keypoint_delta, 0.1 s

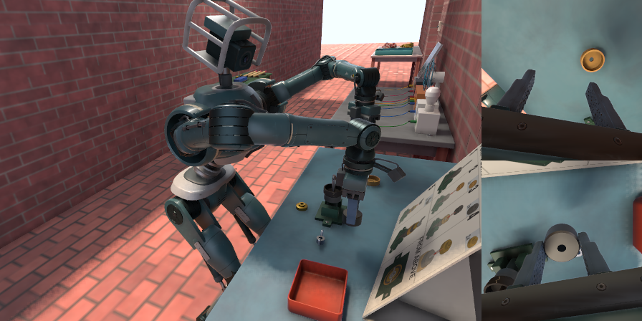R 256 446 636, 0 100 0, -44 0 -90, 45. L 409 392 1023, 0 100 -1, 34 -1 -94, 70. Base. Camera 544, -2 41 91, 100 5 0

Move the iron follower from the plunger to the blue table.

R500544501495499491504499508 L500500500 B500500500
